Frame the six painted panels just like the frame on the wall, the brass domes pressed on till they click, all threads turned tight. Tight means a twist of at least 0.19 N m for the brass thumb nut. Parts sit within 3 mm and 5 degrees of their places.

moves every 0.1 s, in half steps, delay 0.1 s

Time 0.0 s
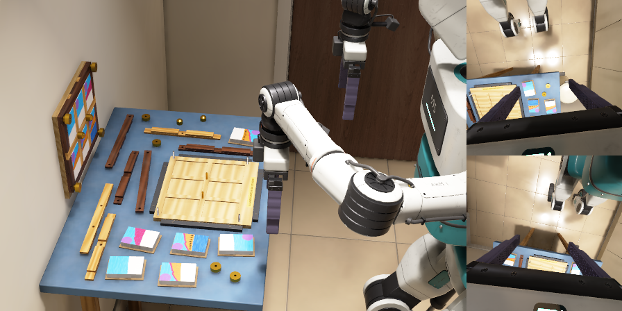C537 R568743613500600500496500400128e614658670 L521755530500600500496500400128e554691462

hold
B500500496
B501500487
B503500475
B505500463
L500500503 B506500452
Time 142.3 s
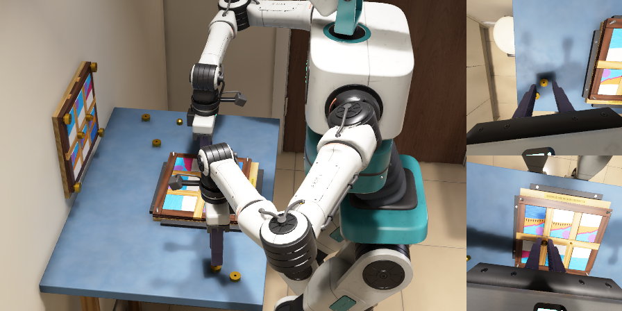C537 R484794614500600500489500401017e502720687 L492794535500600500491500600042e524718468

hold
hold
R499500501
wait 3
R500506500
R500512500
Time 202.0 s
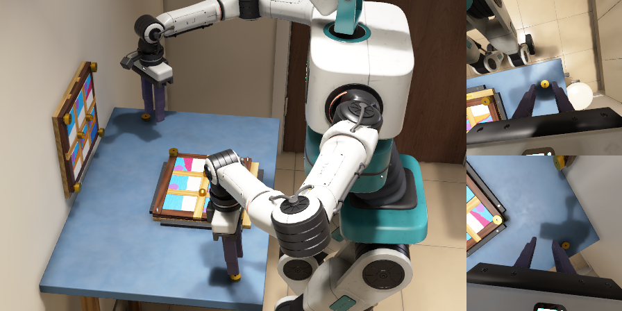C537 R446791668500600500429500571042e512721703 L503794528511599498483500401042e528707465

R476510548501418501500
R478512550501420501500
R480510544500428500500
R482510535500442500500
R489506522501462501500
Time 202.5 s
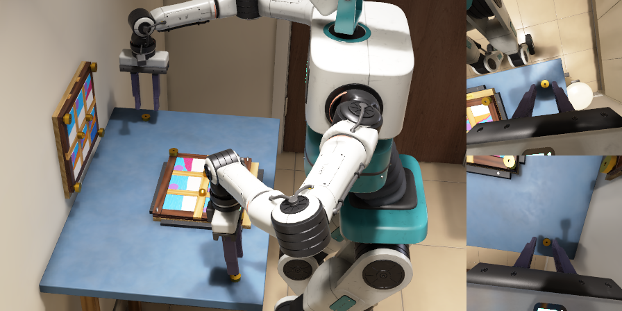C537 R440793682500600500400500504042e512720703 L503794529510599498483500402042e528707465

R495504512501480501500
hold
hold
hold
hold
hold
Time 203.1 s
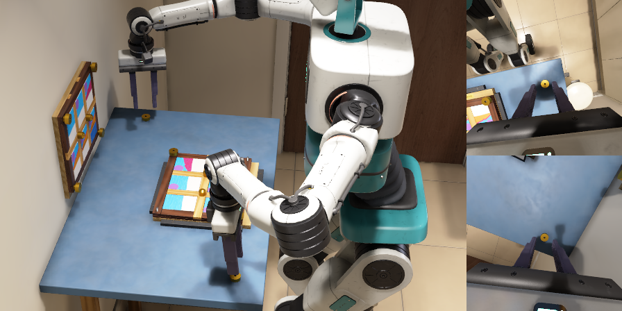C537 R438794685500600500401500485042e511720702 L503794529510599498483500402042e528707465

R500508500 L500508500
R500516497 L500516500
R498526496 L500526497
R500534497 L500534497
R500534497 L500534497
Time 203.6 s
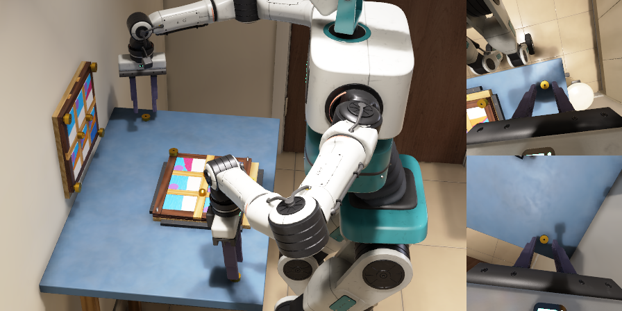C537 R438799684500600500401500485042e511722701 L503799528511599498483500402042e527707465

R500528497 L499526499
R501518499 L500518500e489500504
R500510500 L500510500e492496503
R500504500
L500500500
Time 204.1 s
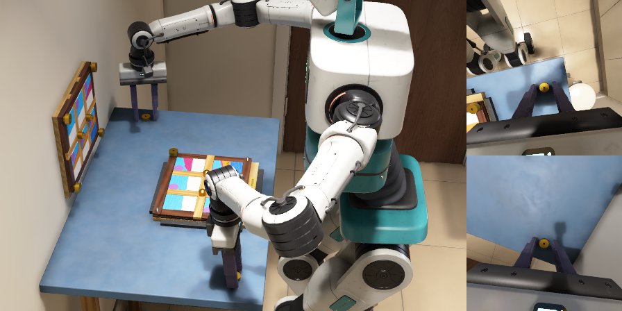C537 R438804684500600500401500485042e511725700 L502804528511599498483500402042e525708466

R500500500499500499471 L501500499500500500471
hold
L500500500
hold
hold
